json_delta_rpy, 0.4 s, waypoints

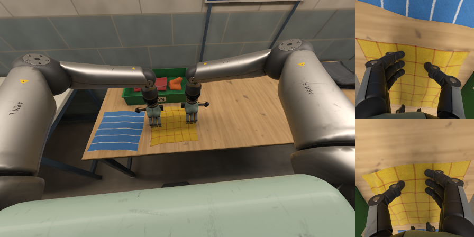R 550 -121 43, -3 -1 -100, -100 -1 3, 44, tips 0 -31 145, 23 29 147, 0 31 147, -23 30 147. L 543 89 42, -3 1 -100, 100 2 -3, 41, tips 0 29 144, 23 -30 146, 0 -30 146, -23 -30 146. Base. Head -5 55. Camera 128 -7 652, 57 -5 -82, -9 -100 0

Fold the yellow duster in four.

{"right": {"position": {"x": 0.2, "y": 2.0, "z": -22.0}, "rotation": {"roll": 0.1, "pitch": 0.6, "yaw": 0.4}, "grip": 0.36, "thumb": {"thumb_x": 0.0, "thumb_y": -1.9, "thumb_z": 0.5}, "index": {"index_x": 0.0, "index_y": 0.7, "index_z": 0.5}, "middle": {"middle_x": 0.0, "middle_y": -0.5, "middle_z": -0.2}, "ring": {"ring_x": 0.0, "ring_y": 0.2, "ring_z": 0.0}}, "left": {"position": {"x": -0.2, "y": -2.0, "z": -22.0}, "rotation": {"roll": -0.1, "pitch": 0.0, "yaw": 0.1}, "grip": 0.35, "thumb": {"thumb_x": 0.0, "thumb_y": 2.5, "thumb_z": 0.8}, "index": {"index_x": 0.0, "index_y": -0.7, "index_z": 0.5}, "middle": {"middle_x": 0.0, "middle_y": -0.8, "middle_z": 0.5}, "ring": {"ring_x": 0.0, "ring_y": -0.7, "ring_z": 0.5}}, "base": {"forward": 0.2, "left": 0.1, "turn_left": 0.0}}
